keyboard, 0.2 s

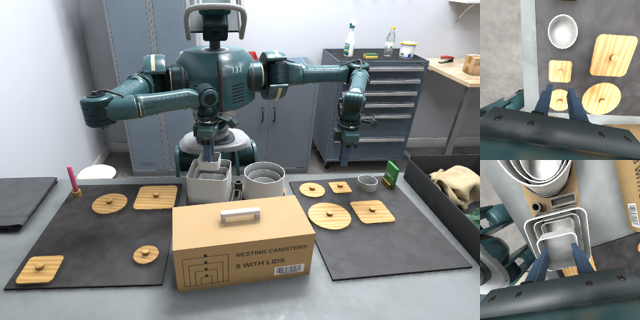R -98 531 958, 0 100 0, -10 0 -99, 44. L 356 565 1000, 0 100 0, -5 0 -100, 29. Base. Camera 696, 0 49 87, 100 0 0

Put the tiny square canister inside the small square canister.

R> z2 L> d45 f9 w5
